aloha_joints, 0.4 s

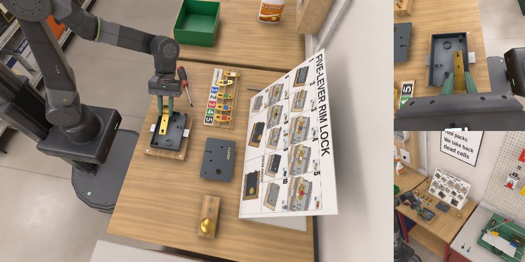R joints -29 25 100 -30 74 -49, 456 33 952, 1 -55 -84, -100 -3 0, 25. Torso joints 368. Base. Camera 681 -397 1672, -12 46 -88, 98 18 -4
[-0.507, 0.434, 1.747, -0.524, 1.297, -0.860, 0.22, 0.368, 0.000, 0.000, 0.000]

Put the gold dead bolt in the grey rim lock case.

[-0.504, 0.442, 1.768, -0.523, 1.262, -0.846, 0.00, 0.366, 0.000, 0.000, 0.000]
